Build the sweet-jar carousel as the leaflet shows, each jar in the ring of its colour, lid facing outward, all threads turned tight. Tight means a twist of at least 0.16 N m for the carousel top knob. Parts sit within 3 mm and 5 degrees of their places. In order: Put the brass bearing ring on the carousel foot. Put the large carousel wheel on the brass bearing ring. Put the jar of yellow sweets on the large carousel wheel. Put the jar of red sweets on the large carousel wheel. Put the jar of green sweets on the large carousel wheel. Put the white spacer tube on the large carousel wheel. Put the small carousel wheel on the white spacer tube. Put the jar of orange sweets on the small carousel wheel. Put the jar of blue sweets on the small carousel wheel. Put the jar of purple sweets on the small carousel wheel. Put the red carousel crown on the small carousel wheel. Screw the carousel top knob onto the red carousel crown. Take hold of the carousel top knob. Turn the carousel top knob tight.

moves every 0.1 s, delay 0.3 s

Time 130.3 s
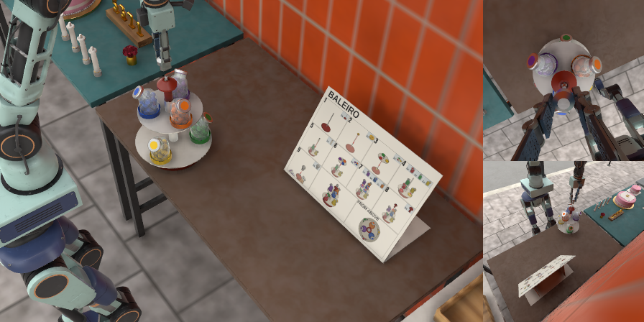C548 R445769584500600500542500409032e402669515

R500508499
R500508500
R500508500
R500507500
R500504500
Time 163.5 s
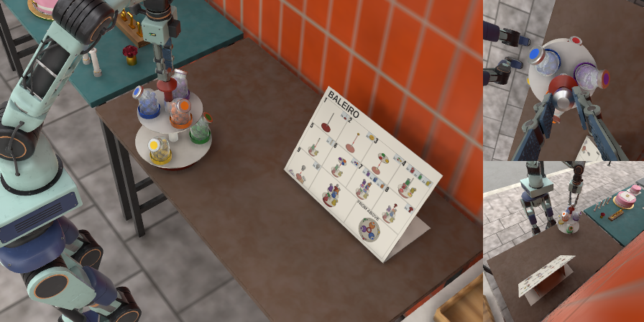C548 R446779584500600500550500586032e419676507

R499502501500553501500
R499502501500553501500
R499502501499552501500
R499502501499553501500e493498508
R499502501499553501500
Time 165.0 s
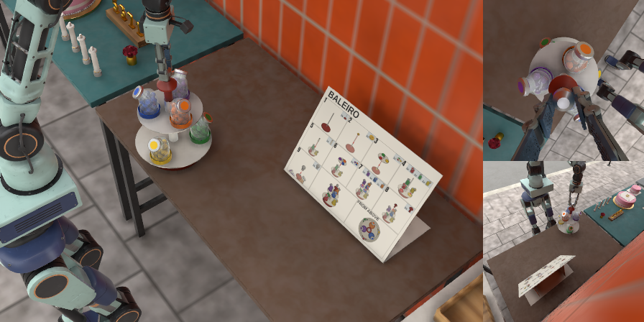C548 R446779584500600500476500403032e402670519

R499503500500529501500
R499503500500521501500
R499503500499516500500
R499503500499514500500
R499503500500513501500
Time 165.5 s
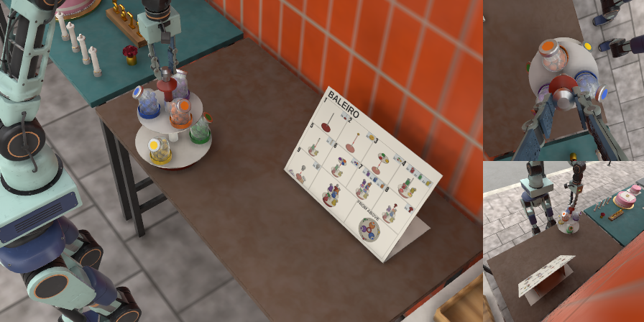C548 R446779584500600500411501453032e399669522

R499503500500511501500
R499503500499508500500
R499503500499508500500
R499503500500507501500
R499503500500504501500
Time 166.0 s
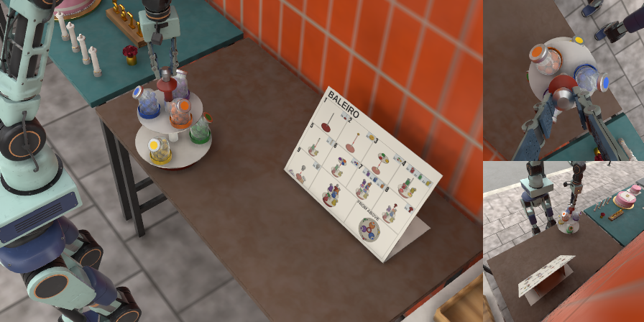C548 R446779584501600500404501473032e398669522

hold
hold
R500500500500500500500
hold
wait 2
R500500500500500500516
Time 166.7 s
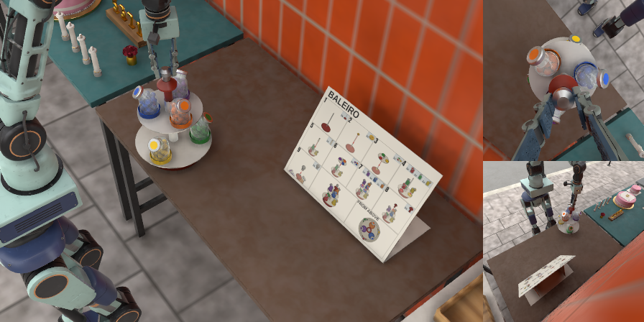C548 R446779584501600500402501481032e398669523

hold
hold
hold
R500496500500500500532
R500484500500498501500
R500474500500494501500
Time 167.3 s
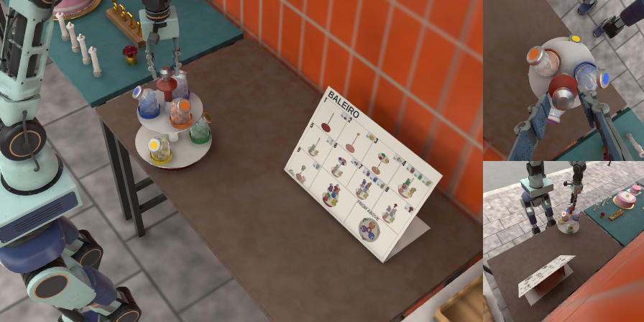C548 R446779584501600500402501481048e398669523

R499472501500490500500
R495477505499486500500
R488483514499483500500
R480488525500479500500
R472492534500474501500
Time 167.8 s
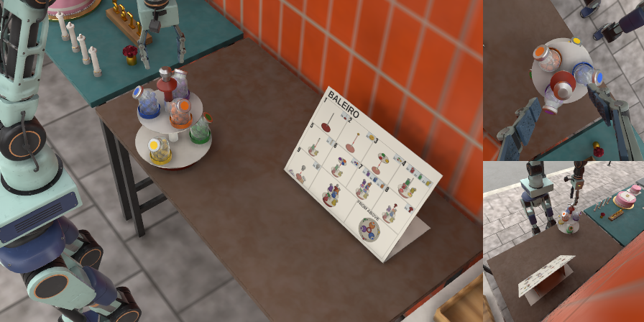C548 R445767585500600500405500467080e395667520

R467494539500471501500
R465496542500470500500
R468497538500472500500
R473498531500477501500
R482499521500484501500
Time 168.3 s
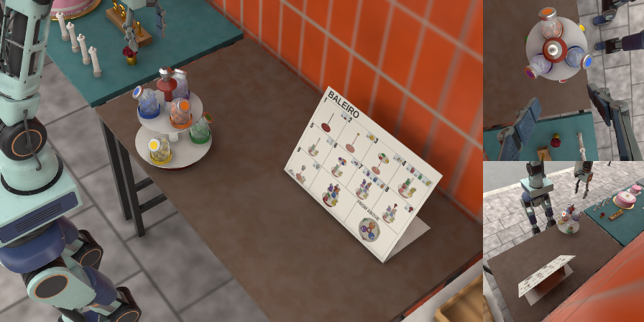C548 R430762603500600499432500427080e395669527

R492500510501492500500
hold
hold
hold
hold
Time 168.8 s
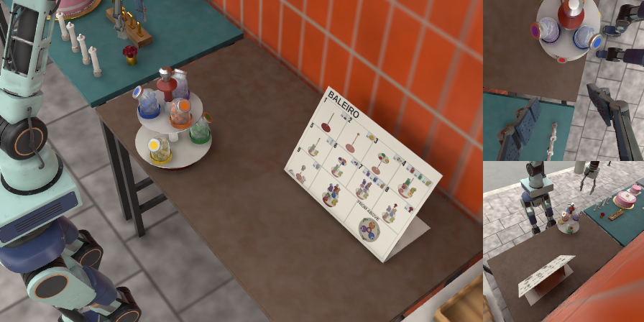C548 R422762613500600499453499412080e396672533

hold
hold
hold
hold
hold
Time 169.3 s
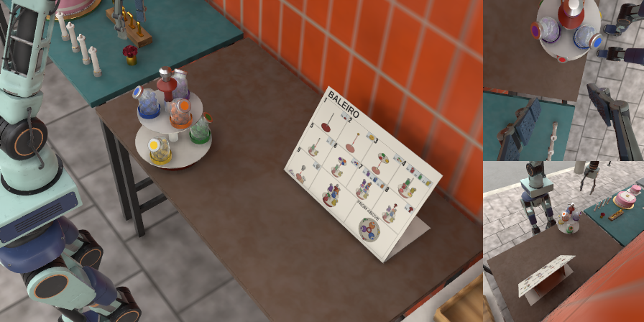C548 R422762613500600499453500412080e396672532

hold
hold
hold
hold
hold
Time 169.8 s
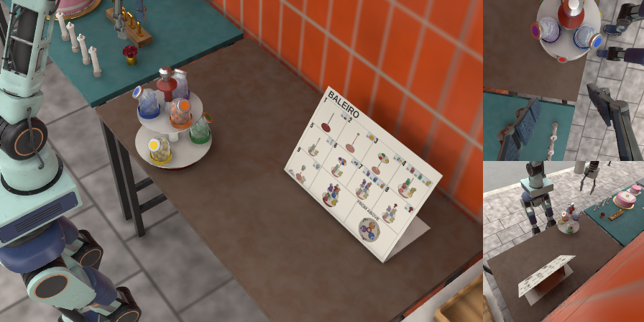C548 R422762613500600499453500412080e396672532

done
